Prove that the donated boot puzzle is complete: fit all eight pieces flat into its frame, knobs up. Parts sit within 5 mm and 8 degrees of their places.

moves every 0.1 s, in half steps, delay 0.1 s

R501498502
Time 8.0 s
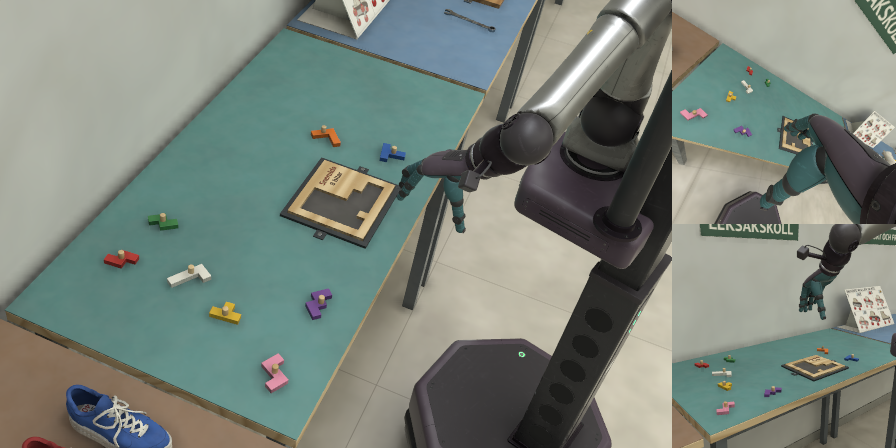C544 R566732506500600500421500562096t515488623i521606624m504606625r487607622l472604602e644644551

B500503501
B502510505
B503521511
R499502498 B505531516
B506541521
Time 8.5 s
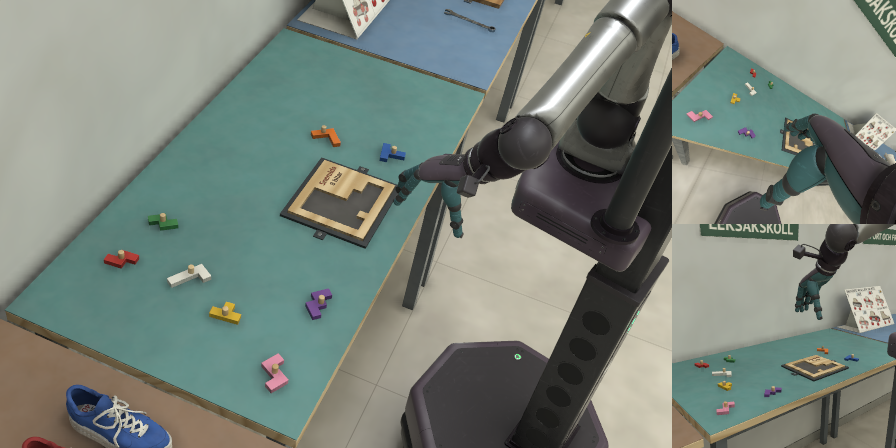C544 R563732501500600500420500560096t515488623i521606624m504606625r487607622l472604602e641644548

B507549525
B508556528
B508560530
B508562532
B508563533
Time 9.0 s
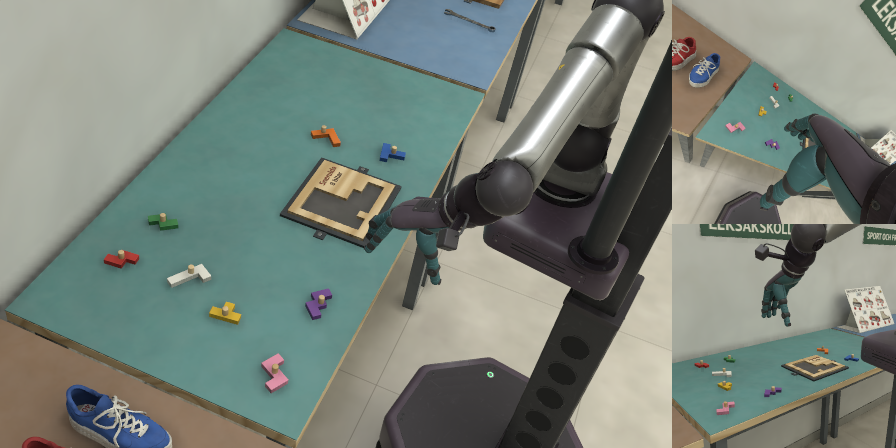C544 R550732471500600500415500552096t515488623i521606624m504606625r487607622l472604602e625644527

B508562532
B508559530
B507554528
B507548525
B506539520
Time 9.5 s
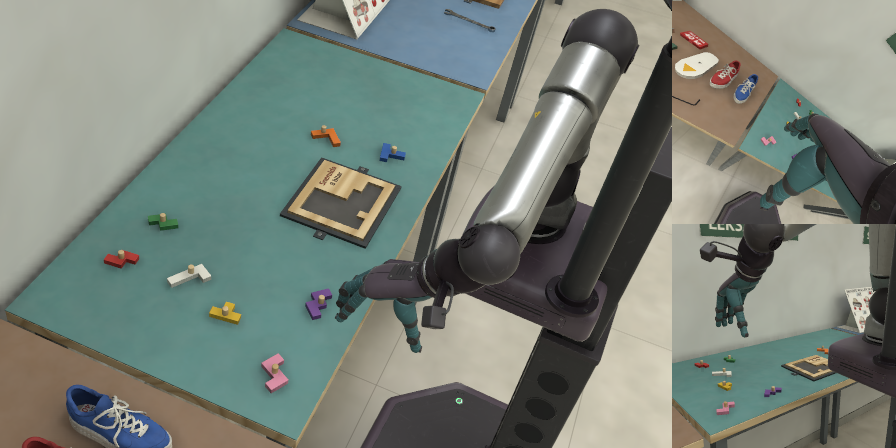C544 R540732437500600500410500543096t515488623i521606624m504606625r487607622l472604602e608644501

B505530515
B503519510
B501509505
hold
hold
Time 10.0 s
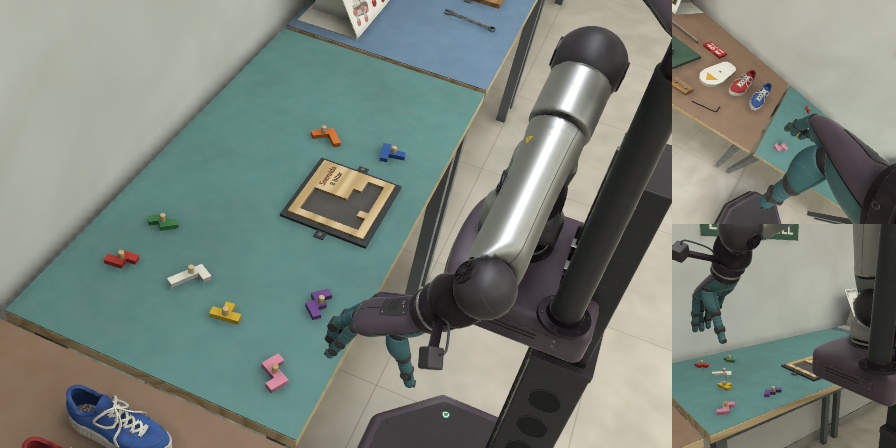C544 R538732424500600500408500539096t515488623i521606624m504606625r487607622l472604602e602643488

hold
hold
R500500500
Rr500499500
Ri501500500m501500500r500482501l500495503
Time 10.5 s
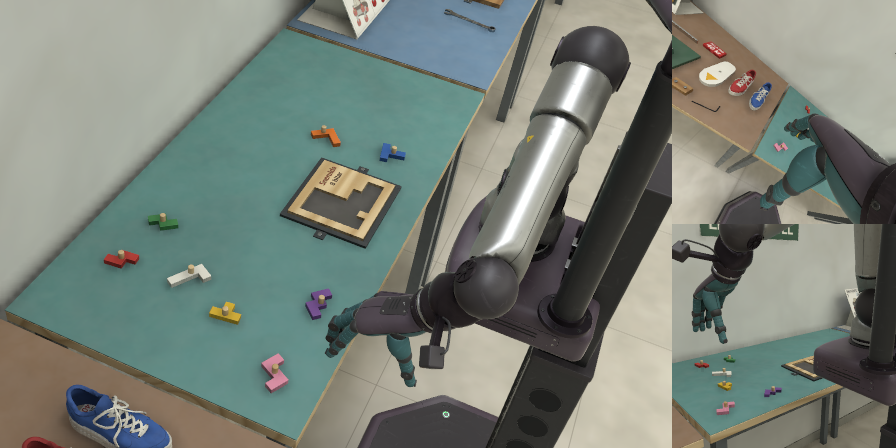C544 R538732424500600500408500539096t515488623i521606624m504606625r487607622l472604602e602644488

Ri502500500r501452490l503467506
Ri502500500m502500500r502438461l507440489
Rr502458450l507444460
Rr501484463l502473455
Rr501498482l501495473
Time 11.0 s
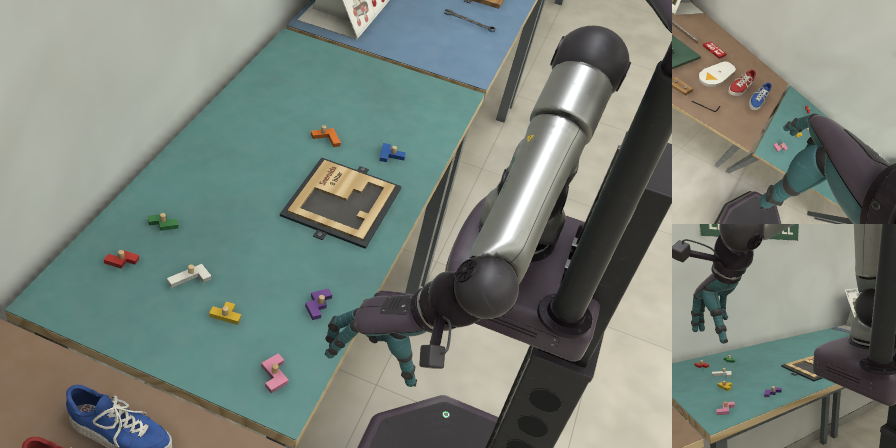C544 R538732424500600500408500539096t515488623i523605624m506606625r489540578l479538579e602644488

Rl500501490
R499500503t500504501i500494501m500495500r500500495l501500496
R497508509500496500500t500512501i500485501m500488500
R492518520500490500500t500512501i501486501m500488500e487496513
R481536536500482500500t500513500i501489500m500488500l500500499
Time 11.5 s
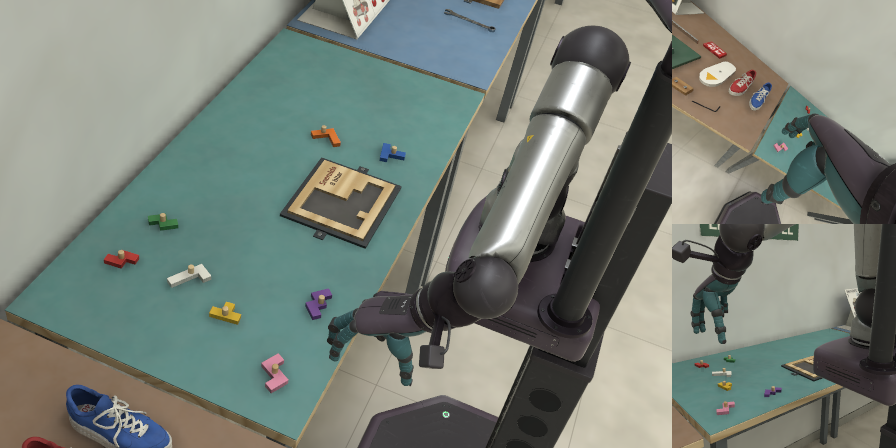C544 R538732425500600500408500538085t515496624i523594626m506598625r490540566l479539560e602644488

R472550552500474500500t500512500i500489500m500488500
R463568565500466500500t500513500i500489500m500488500
R457578573500460500500t500513500i500489500m500488500
R453586578498456501500t500511500i500488500m500488500
R453590581498456501500t500510500i500487500m500488500
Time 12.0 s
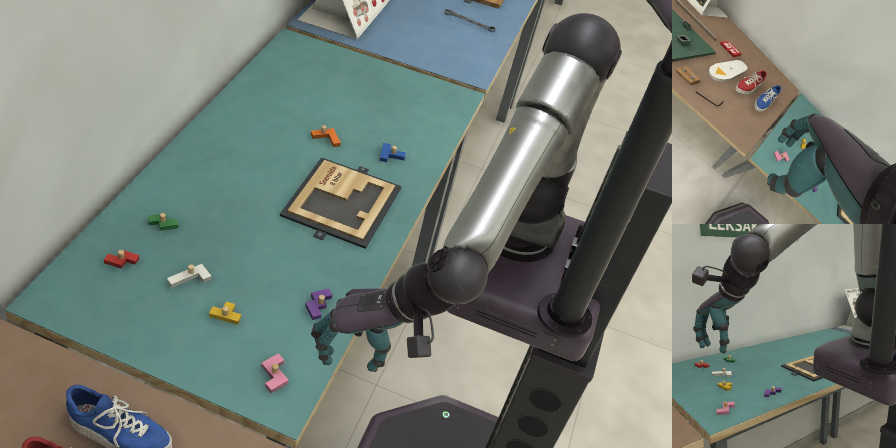C544 R531744435500600501402500519047t515515624i524577626m506579625r490540566l479539560e599642493

R454592583498456501500t500509500i500489500m500488500
R456592582500458500500t500510500m500495500
R464580569500464500500t500503500m500495500
R471564555500470500500t500504500m500497500
R480550542500476500500t500502499i500498499m500498499
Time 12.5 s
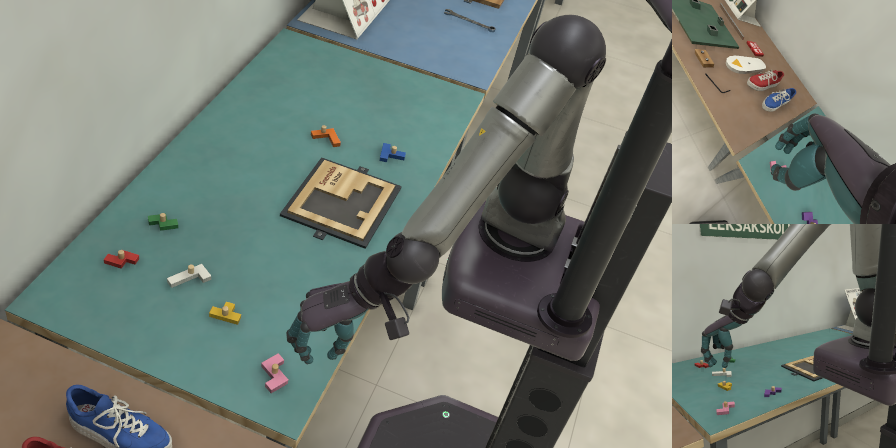C544 R522762450500600500400500490023t515527625i524564626m506566626r490540566l479539560e595643493

R481542536498480501500t500503499m500499499r500501498l500501498
R484542534500482500500t500501500i500499500m500499500r500501500l501500500e494522447
R487540535501486497500t500501500r500501499l501500499e470516479
R490534528502486499500t500501500m500499500r500500499l500500499e440506525
R489528527500488500500t500502500m500499500r500500498
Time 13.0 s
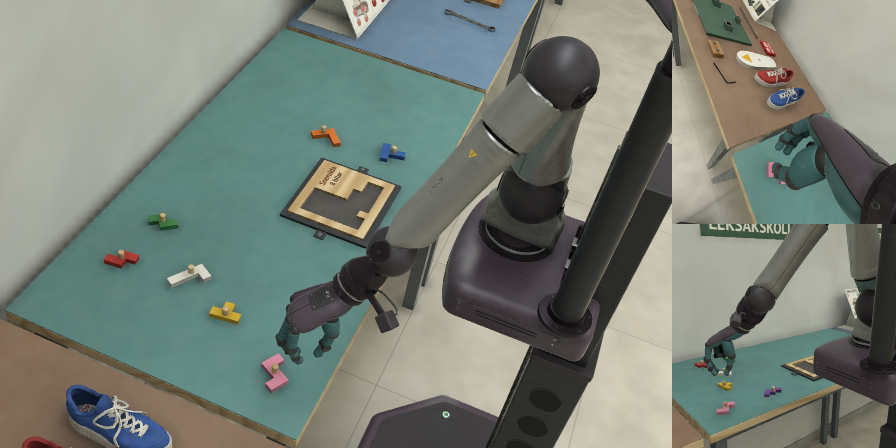C544 R518771457501600501403501477018t515530624i524562625m506563625r490541565l479539559e592647485

R485524522498488501500t500500501i500501500m501500500r500500501l500500501
R487524520498488501500r500500502
R489524519498488501500
R489526519498488501500
R486534526498486501500m499500500
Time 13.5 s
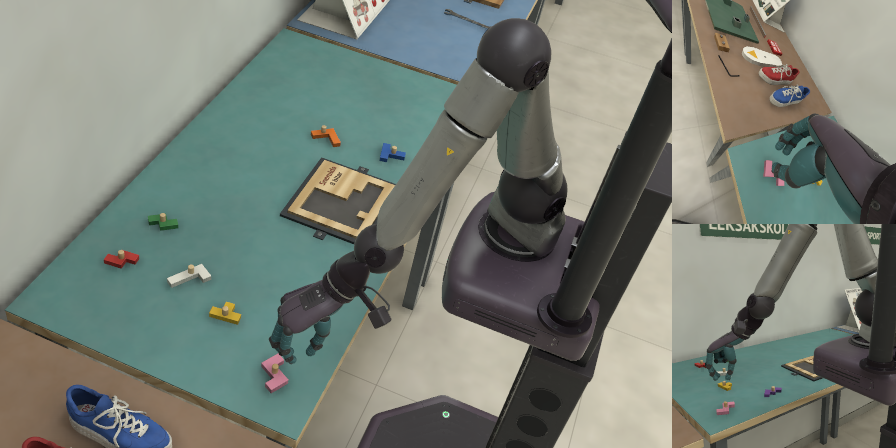C544 R515777461500600501405501469018t515530625i524563625m507563625r490540566l479539559e578647495

R479552538500480500500
R474568548500474500500
R469582554498470501500
R468594557497468499500
R471590550497470499500
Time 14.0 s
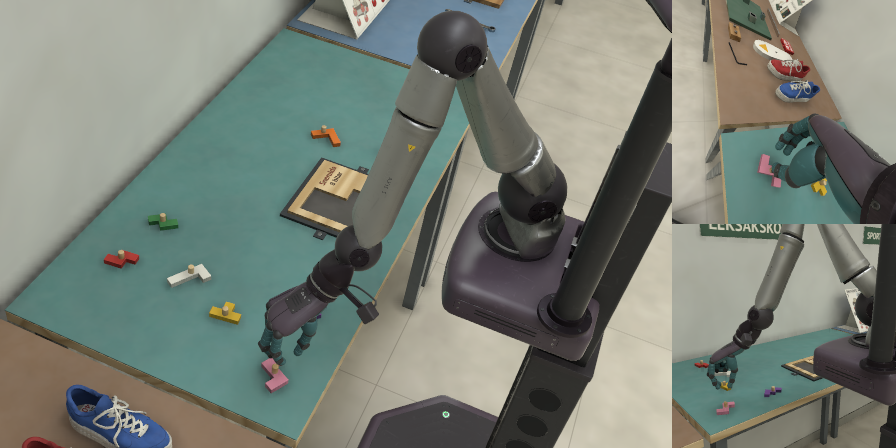C544 R510789469500600501411501455018t515530625i524563625m506563625r490540566l479539559e559655509

R475580543498478501500
R484554527497486502500
R494530516
R499512506498496501500
hold
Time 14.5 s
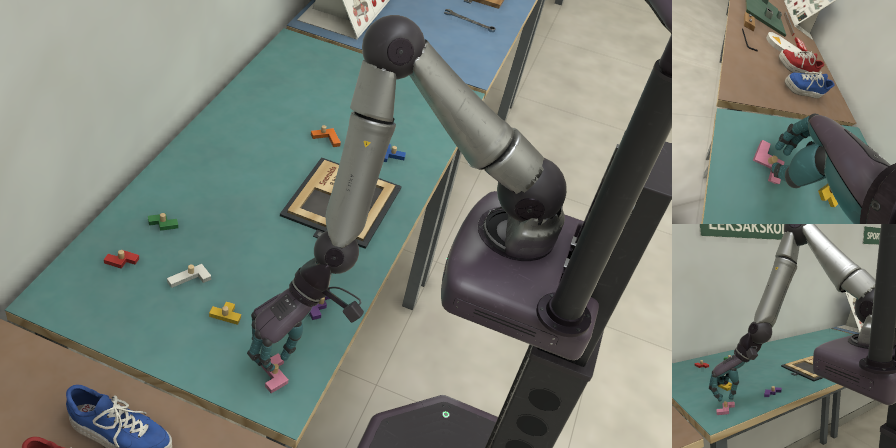C544 R506802476500600500417500444018t515530625i524563625m506563625r490540566l479539559e542672533

hold
hold
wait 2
R505498504
R507498503
hold
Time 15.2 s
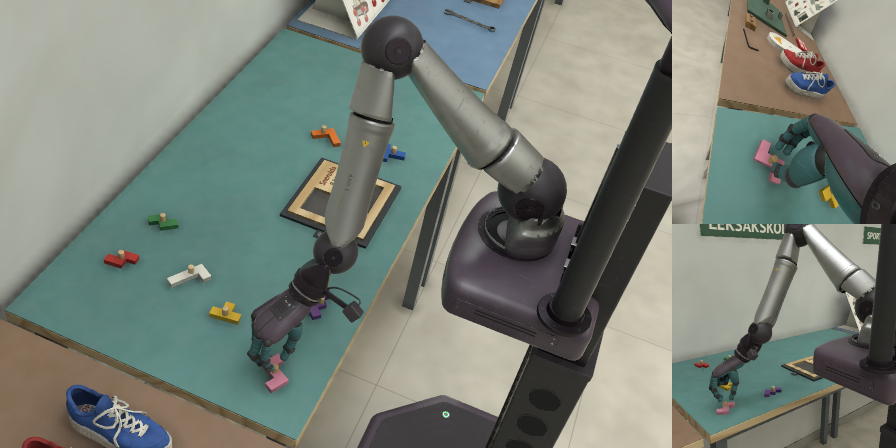C544 R506802476500600500417500444018t515530625i524563625m506563625r490540566l479539559e542673534

hold
hold
R503506501e494512509
R502512499e490520514
R502520499e483530518
R501524502t500507499i500495500m500495500e482534519
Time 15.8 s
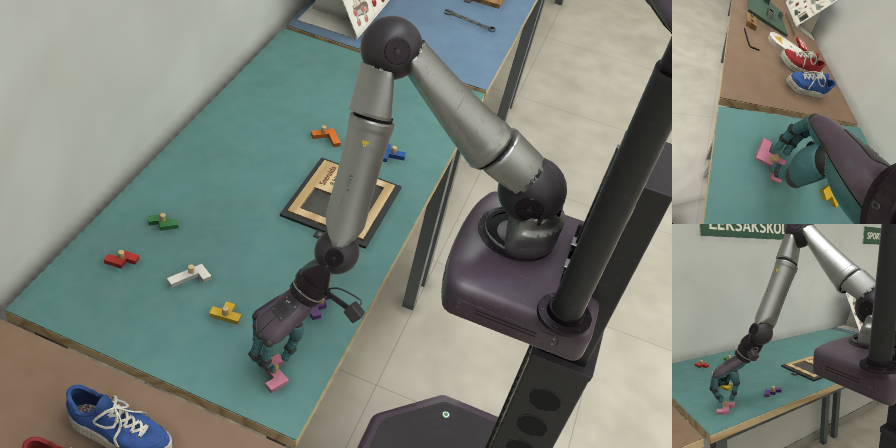C544 R507803476500600500418500443018t515530625i524563625m506563625r490540566l479539559e541674535

R502522503e483532518
R504518502i500494500m500495500e486528519
R503510501t500504500i500494500m500495500e492518513
Ri500494500m500495500e496510508
Rt500501499i499498499m500499499
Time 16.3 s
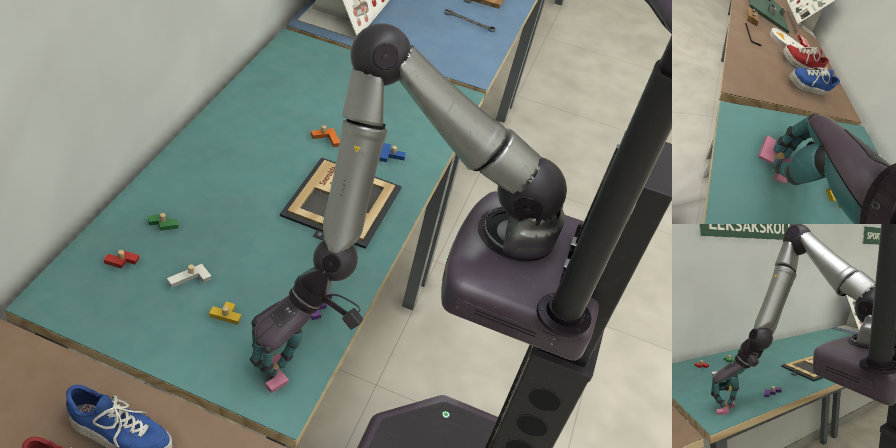C544 R506807476500600500418500443006t515536624i524557626m506558625r490540566l479539559e538680539

R503498501t500502499r500500499l500500499
R503488501r500500498l500500498
R503474505r500500497e514482507
R509458518500504500500i500499500e529472526
R516448540500510500500e543468551
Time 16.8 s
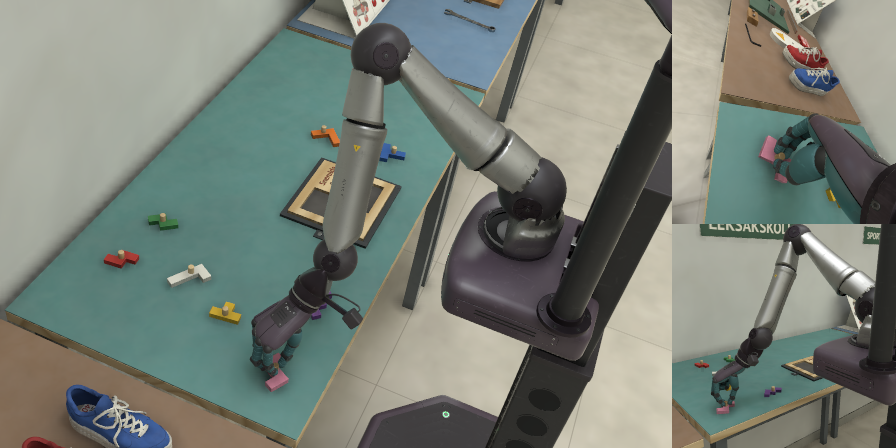C544 R506806476500600500417500444006t515536624i524557625m506557625r490540564l478539558e539679539

R527446571500518500500e559470583
R537448600500524500500e575480614
R547458627500530500500e592492636
R552468645500534500500e608500642
R558480654500536500500e624510641
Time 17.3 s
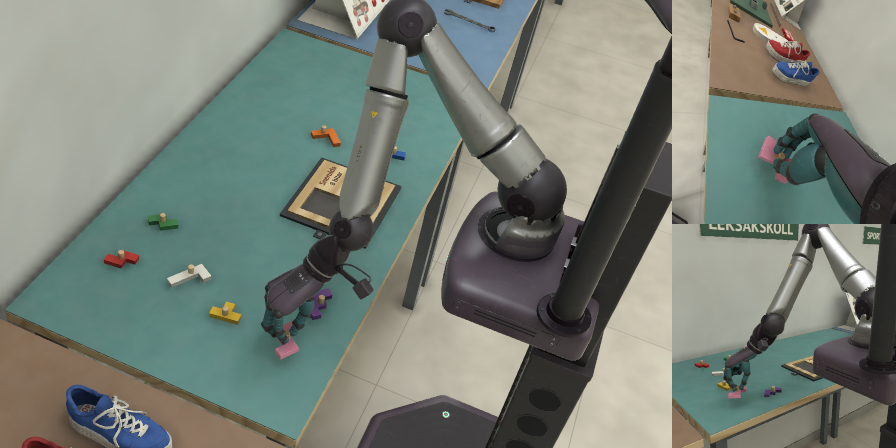C544 R511796490500600500411500454006t515536624i524557626m506557625r490540563l478539557e551674556

R558488658500538500500e638520637
R561492659500538500500e651522621
R559496660500540500500e664526608
R559498660500540500500e675528591
R558500658500540500500e683532571
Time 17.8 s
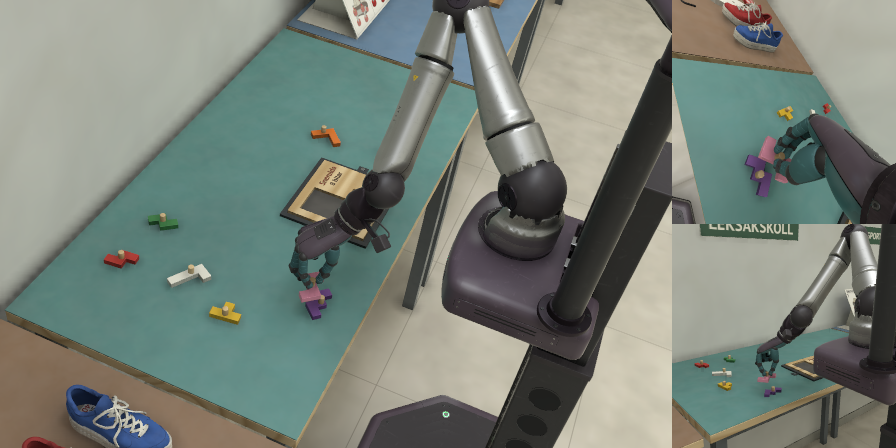C544 R522793521500600500402500478006t515536624i524557626m506557625r490540563l478539557e578677583

R558500658500538500500e681522546
R560500657502538499500e673514523
R560498657502538499500e656502501
R558500658502538499500e633490484
R558500658500540500500e609482474
